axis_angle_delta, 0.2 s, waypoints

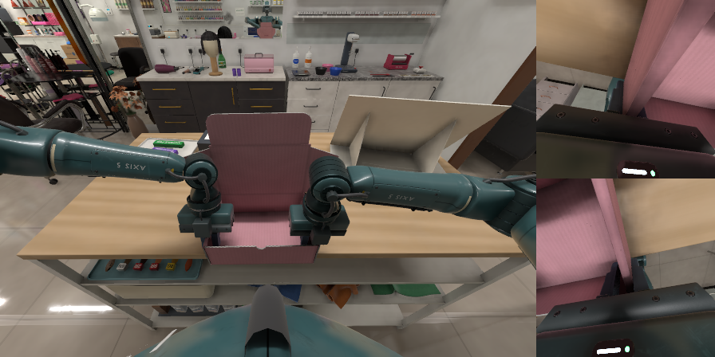R 351 -100 881, 1 0 -100, 0 -100 0, 20. L 345 134 860, -32 -1 -95, 1 -100 0, 9. Base. Head 0 41. Camera 113 -1 1297, 75 0 -66, 0 -100 0

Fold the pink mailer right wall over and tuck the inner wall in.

right position: 0.2 0.5 -0.8; rotation: -0.65 0.63 -0.43 0.3; gripper: 2.9
left position: -0.3 0.0 -0.4; rotation: 0.16 0.98 -0.11 2.3; gripper: 0.7
base: 0.0 0.0 0.0
head: -0.1 0.0
